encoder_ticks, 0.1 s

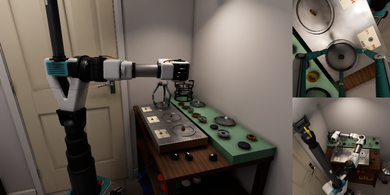R joints 84 74 -83 96 -93 89 139, 493 -402 896, 0 0 -100, 46 89 0, 101, tips 0 -55 199, 50 29 200, -50 29 200. Torso joints 331. Base. Camera -637 -699 1335, 89 34 -32, 34 -94 -3
3002,2886,1105,3137,992,3055,3634,101,0,-55,199,50,29,200,-50,29,200,331,0,0,2048

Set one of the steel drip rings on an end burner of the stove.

2992,2885,1101,3135,987,3041,3633,86,0,-43,198,34,20,198,-34,19,198,331,0,0,2048
